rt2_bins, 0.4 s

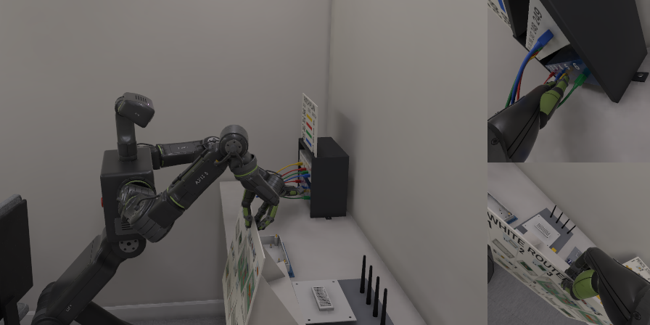R 321 -591 374, -27 1 -96, 96 0 -27, 0, tips 15 37 124, 21 49 125, 4 48 124, -11 46 120, -28 48 109. L 671 231 35, 16 23 -96, -56 -78 -28, 29, tips 56 -104 74, 27 -141 100, 4 -154 102, -18 -145 98, -40 -123 85. Base. Camera 71 -1679 905, 20 93 -32, 98 -21 -2

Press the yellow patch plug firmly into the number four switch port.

0 128 128 128 128 128 128 255 128 128 128 128 128 128 128 128 128 128 128 128 128 128 128 128 129 126 128 128 128 177 128 128 128 128 128 128 128 128 128 128 128 128 128 128 128 128 128 128
